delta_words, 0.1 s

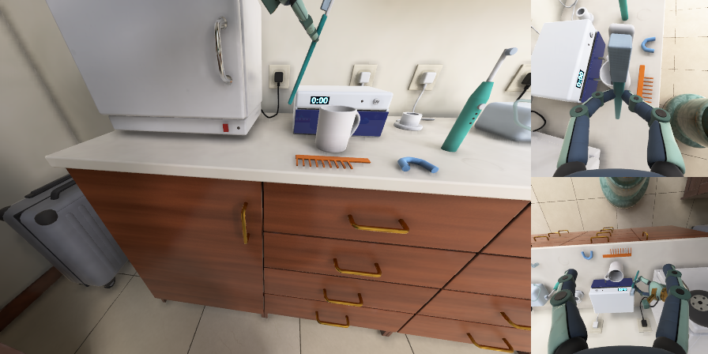R 106 -210 215, 0 100 0, -99 0 13, 83, tips 0 -50 96, 0 49 97. L 82 -44 382, 68 72 16, -2 24 -97, 4, tips 0 7 96, 0 -8 96. Camera 978, 0 53 85, 100 0 0

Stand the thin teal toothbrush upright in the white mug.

R right 0 L right 50 up 19 away 12 tipnear 1 ccw 2 tipright 11 close 4t500483491i500526483
